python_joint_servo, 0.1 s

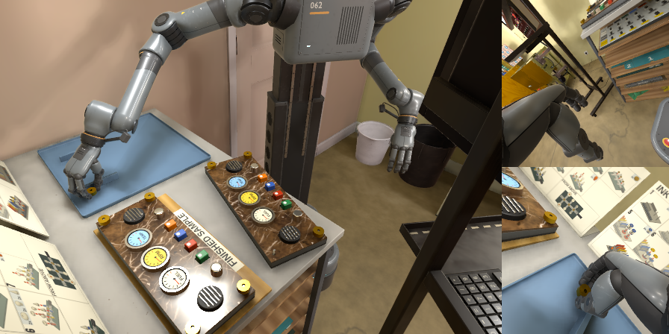R joints -42 63 13 82 52 -24 32, 257 -758 900, 1 -3 -100, 73 -68 2, 19, tips 16 26 123, 25 62 125, 6 61 124, -13 40 61. L joints -52 17 -9 132 32 -47 -37, 252 251 842, 0 0 -100, -87 50 0, 80, tips 17 2 123, 28 -94 124, 6 -95 125, -17 -96 121. Torso joints 797. Base. Camera 1066 -492 1533, -77 20 -60, 24 97 1
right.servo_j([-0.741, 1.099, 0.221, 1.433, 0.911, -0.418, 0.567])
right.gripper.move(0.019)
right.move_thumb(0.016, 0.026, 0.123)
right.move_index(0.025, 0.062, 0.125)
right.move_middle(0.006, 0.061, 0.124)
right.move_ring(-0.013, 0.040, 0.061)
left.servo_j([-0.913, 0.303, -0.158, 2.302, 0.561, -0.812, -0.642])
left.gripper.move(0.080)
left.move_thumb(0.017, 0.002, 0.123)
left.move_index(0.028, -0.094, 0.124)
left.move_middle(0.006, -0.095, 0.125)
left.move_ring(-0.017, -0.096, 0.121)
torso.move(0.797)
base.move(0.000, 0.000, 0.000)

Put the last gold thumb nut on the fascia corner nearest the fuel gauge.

right.gripper.move(0.004)
right.move_thumb(0.019, 0.046, 0.117)
right.move_index(0.024, 0.049, 0.121)
right.move_middle(0.006, 0.054, 0.121)
right.move_ring(-0.013, 0.040, 0.059)
left.servo_j([-0.912, 0.302, -0.158, 2.303, 0.559, -0.813, -0.642])
left.move_thumb(0.016, 0.001, 0.123)
left.move_ring(-0.016, -0.095, 0.121)
